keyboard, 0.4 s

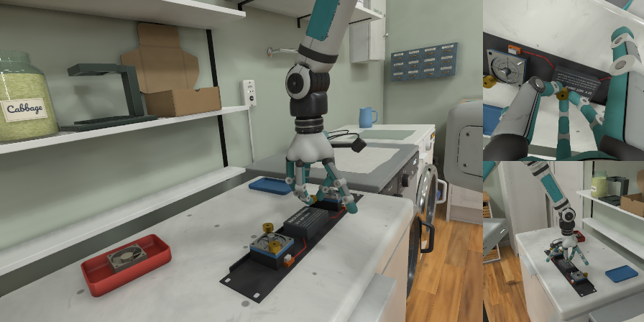R 135 242 575, -1 100 0, -98 -1 -22, 16, tips 0 -17 145, 102 -33 138, 9 12 145, -9 13 146, -101 -33 139. Base. Camera 313, -3 24 97, 99 11 0

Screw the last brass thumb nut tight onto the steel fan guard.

> d21 r15 w16 q28 x15 thumb 0 0 1 index -8 2 4 ring 0 -1 0 little 2 0 1
